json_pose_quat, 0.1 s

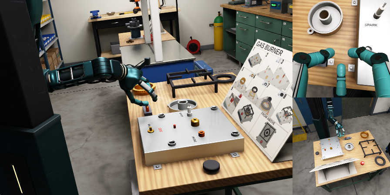R 290 -236 104, 37 -45 -81, -93 -14 -35, 31, tips 0 -24 153, 20 12 152, -21 12 153. Base. Camera -639 -680 523, 83 41 -37, 40 -91 -11
{"arm": {"position": [0.290, -0.236, 0.104], "rotation": [0.036, 0.690, -0.655, 0.305], "gripper": 0.031, "thumb": [0.000, -0.024, 0.153], "index": [0.020, 0.012, 0.152], "middle": [-0.021, 0.012, 0.153]}, "base": [0.000, 0.000, 0.000]}

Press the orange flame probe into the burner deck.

{"arm": {"position": [0.305, -0.222, 0.099], "rotation": [0.020, 0.698, -0.678, 0.229]}}
